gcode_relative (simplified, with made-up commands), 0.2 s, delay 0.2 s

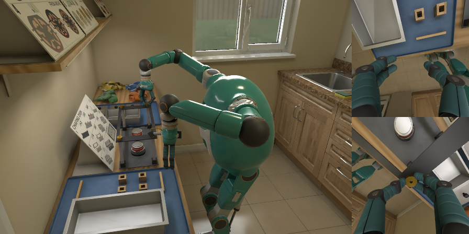R 418 -295 184, 0 1 -100, 76 -65 0, 15, tips 0 -17 145, 12 15 147, -12 16 146. L 360 342 199, 1 1 -100, -25 -97 -1, 57, tips 0 38 145, 12 -37 147, -12 -37 147. Base. Camera 456 1148 775, -13 -89 -43, -99 15 -1

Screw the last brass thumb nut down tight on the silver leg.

T1 G91 G1 X1.0 Y0.1 Z0.8 A0.2 B0.4 C-24.4 S0.6
T1 M100 (index) 0.0 -1.1 -0.1
T2 G91 G1 X0.0 Y0.0 Z0.0 A0.0 B0.0 C0.0 S57.6
